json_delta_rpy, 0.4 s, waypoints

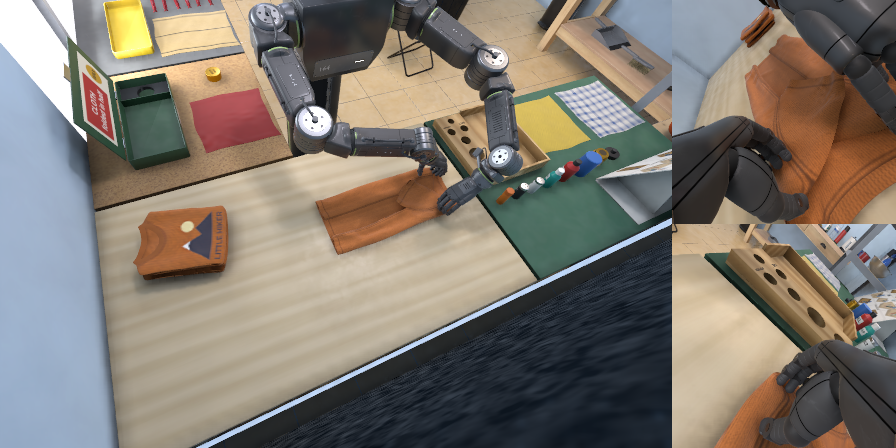R 470 165 23, 0 0 -100, -1 100 0, 36, tips 12 15 104, 18 64 106, 4 64 105, -10 64 102, -24 66 92. L 601 159 23, 0 0 -100, 0 100 0, 36, tips 13 -15 104, 18 -64 105, 3 -64 105, -10 -64 102, -23 -66 92. Base. Camera 907 -431 819, -40 26 -88, 41 91 8

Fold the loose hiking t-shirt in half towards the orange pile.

{"right": {"position": {"x": 0.6, "y": 0.0, "z": -3.3}, "rotation": {"roll": 0.1, "pitch": -0.2, "yaw": -0.2}, "thumb": {"thumb_x": 0.1, "thumb_y": -0.6, "thumb_z": 0.8}, "index": {"index_x": 0.0, "index_y": -0.1, "index_z": 0.0}, "middle": {"middle_x": 0.0, "middle_y": 0.1, "middle_z": 0.0}, "ring": {"ring_x": 0.0, "ring_y": 0.1, "ring_z": 0.0}, "little": {"little_x": 0.1, "little_y": 0.2, "little_z": 0.0}}, "left": {"position": {"x": 0.5, "y": -0.3, "z": -4.7}, "grip": 0.45, "thumb": {"thumb_x": 0.1, "thumb_y": 0.2, "thumb_z": 0.0}, "index": {"index_x": 0.0, "index_y": -0.1, "index_z": 0.0}, "middle": {"middle_x": 0.0, "middle_y": -0.1, "middle_z": 0.0}, "ring": {"ring_x": 0.0, "ring_y": -0.1, "ring_z": 0.0}, "little": {"little_x": 0.0, "little_y": -0.2, "little_z": 0.0}}, "base": {"forward": -0.1, "left": 0.4, "turn_left": 0.0}}
